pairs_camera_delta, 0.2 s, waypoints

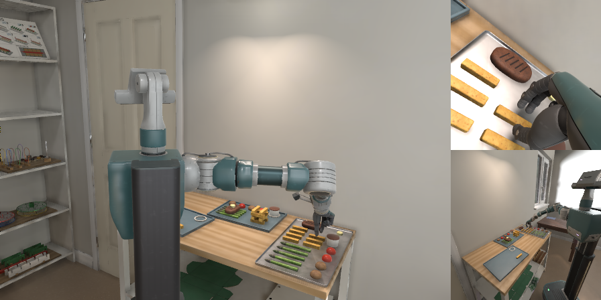R 402 351 1445, -4 97 24, 51 -19 84, 23, tips 15 28 125, 24 66 125, 6 66 126, -10 40 66, -22 39 59. Base. Camera 691, 3 -98 -22

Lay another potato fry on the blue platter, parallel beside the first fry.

position x=-2 y=+8 z=+5 grip=+1 thumb thumb_x=+0 thumb_y=+0 thumb_z=+0 index index_x=+0 index_y=-1 index_z=+0 middle middle_x=+0 middle_y=+0 middle_z=+0 ring ring_x=+0 ring_y=+0 ring_z=+0 little little_x=+0 little_y=+0 little_z=+0 | base forward=+0 left=+0 turn_left=+0.0
